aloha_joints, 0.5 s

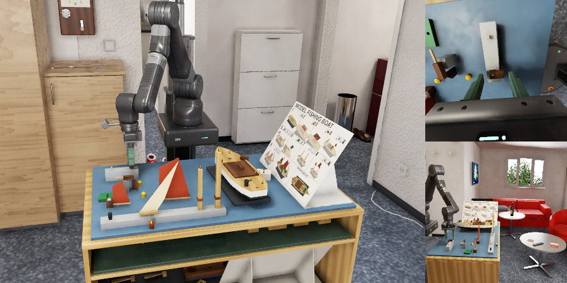R joints 31 46 93 2 39 57, 439 -302 86, 5 0 -100, -100 0 -5, 49. Torso joints 480. Base. Camera 1912 -375 713, -90 24 -35, 25 97 3
[0.549, 0.801, 1.624, 0.040, 0.676, 0.986, 0.45, 0.480, 0.000, 0.000, 0.000]

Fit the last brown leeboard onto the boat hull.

[0.548, 0.830, 1.626, 0.042, 0.644, 0.984, 0.45, 0.480, 0.000, 0.000, 0.000]
